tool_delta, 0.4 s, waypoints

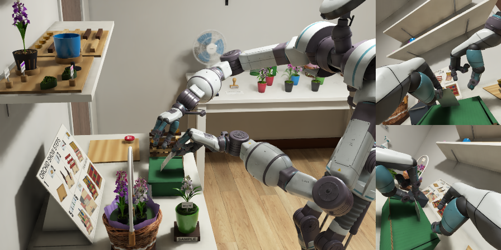R -106 789 1682, -33 84 -43, -50 -54 -67, 27, tips 21 26 153, 22 91 155, 9 55 93. L -38 787 1607, -82 57 -1, 55 80 26, 0, tips 21 -47 152, 26 -62 154, 9 -56 78. Base. Camera 936, 0 39 92, 100 -1 0

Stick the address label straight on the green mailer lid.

R505512518500500500499t500500500i499500500m500499500 L498503522500499492501t503489496i501510496m500501501 B500500500
